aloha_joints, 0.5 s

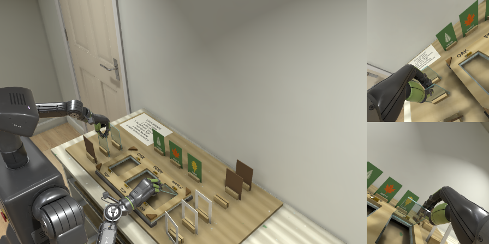R joints -7 20 -36 128 -61 -46 64, 451 -113 980, 83 -2 -56, 56 0 83, 0, tips 15 39 124, 23 52 125, 6 52 125, -10 43 56, -22 41 51. L joints 58 75 -62 115 56 -61 45, 477 344 983, 1 0 -100, -100 0 -1, 0, tips 15 -39 124, 24 -52 126, 7 -53 125, -10 -40 63, -21 -39 57. Torso joints 467. Base. Camera -119 -916 1977, 55 61 -57, 74 -67 -2
[1.006, 1.318, -1.086, 2.012, 0.981, -1.069, 0.778, 0.00, 0.015, -0.039, 0.124, 0.024, -0.052, 0.126, 0.007, -0.053, 0.125, -0.010, -0.040, 0.063, -0.021, -0.039, 0.057, -0.120, 0.343, -0.623, 2.227, -1.073, -0.800, 1.118, 0.00, 0.015, 0.039, 0.124, 0.023, 0.052, 0.125, 0.006, 0.052, 0.125, -0.010, 0.043, 0.056, -0.022, 0.041, 0.051, 0.467, 0.000, 0.000, 0.000]

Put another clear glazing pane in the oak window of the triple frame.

[1.007, 1.316, -1.085, 2.013, 0.981, -1.071, 0.777, 0.00, 0.016, -0.051, 0.120, 0.022, -0.047, 0.124, 0.006, -0.047, 0.122, -0.010, -0.041, 0.058, -0.021, -0.040, 0.054, -0.094, 0.361, -0.623, 2.274, -0.893, -0.888, 0.985, 0.00, 0.015, 0.040, 0.123, 0.023, 0.052, 0.125, 0.006, 0.052, 0.125, -0.010, 0.043, 0.055, -0.021, 0.041, 0.052, 0.467, 0.000, 0.000, 0.000]
